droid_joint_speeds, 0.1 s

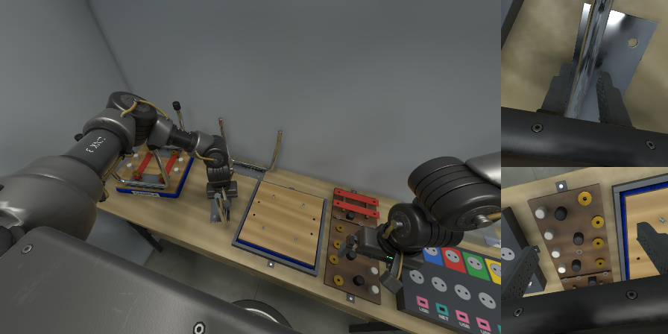R joints 108 23 -126 140 -59 -10 -162, 351 -200 228, 0 0 -100, 0 100 0, 110. L joints 79 30 -122 92 -53 -11 -6, 484 259 35, 0 0 -100, -40 92 0, 29. Torso joints 821. Base. Camera 123 26 753, 61 21 -76, 32 -95 0

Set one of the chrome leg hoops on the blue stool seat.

[0.00, -0.01, 0.00, 0.00, 0.00, 0.00, 0.01, 0.00, -0.08, -0.03, -0.02, -0.12, 0.07, 0.00, -0.07, 0.73, 0.001, 0.000, 0.000, 0.00]
